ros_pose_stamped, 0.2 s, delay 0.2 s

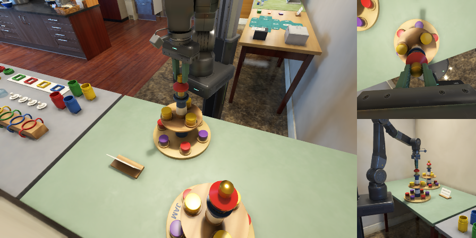R 423 167 315, 0 0 -100, 2 -100 0, 25. Base. Camera 799 498 626, -51 -48 -72, -66 75 -3
pose: {position: {x: 0.4232, y: 0.1665, z: 0.3147}, orientation: {x: -1.000, y: -0.012, z: 0.000, w: 0.001}}
gripper: {position: 0.0252}
base: {forward: 0.0000, left: 0.0000, turn_left: 0.000}

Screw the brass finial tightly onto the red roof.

pose: {position: {x: 0.4226, y: 0.1676, z: 0.3152}, orientation: {x: -0.905, y: 0.425, z: 0.000, w: 0.001}}
gripper: {position: 0.0131}
